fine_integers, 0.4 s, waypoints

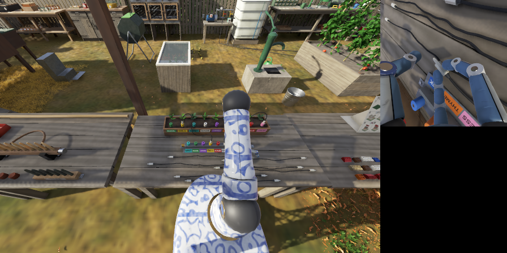R 388 -249 31, -9 -68 -73, 11 72 -68, 35, tips 0 -52 147, 12 -1 142, -11 -6 140. Base. Head 0 51. Camera 16 151 826, 63 0 -78, 0 -100 0
38775,-24921,3109,-2121,-28761,11322,3489,0,-5209,14698,1182,-94,14236,-1081,-605,13962,0,0,0,-48,8927

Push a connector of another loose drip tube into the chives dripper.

35942,-27126,2441,-4610,-28063,10486,3260,0,-5218,14694,-894,-472,12958,1020,-419,12762,-19,5,1,-37,8926
